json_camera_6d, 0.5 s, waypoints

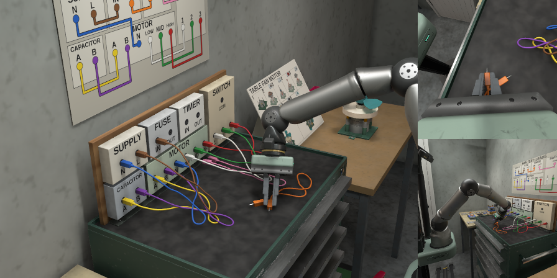R 164 167 1381, -8 98 -16, -98 -5 18, 12. Camera 1732, -3 -90 -43
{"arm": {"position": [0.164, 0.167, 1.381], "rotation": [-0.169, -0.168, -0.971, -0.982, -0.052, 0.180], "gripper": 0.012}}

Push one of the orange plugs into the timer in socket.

{"arm": {"position": [0.133, 0.138, 1.384], "rotation": [-0.323, -0.188, -0.928, -0.925, -0.147, 0.352], "gripper": 0.000}}
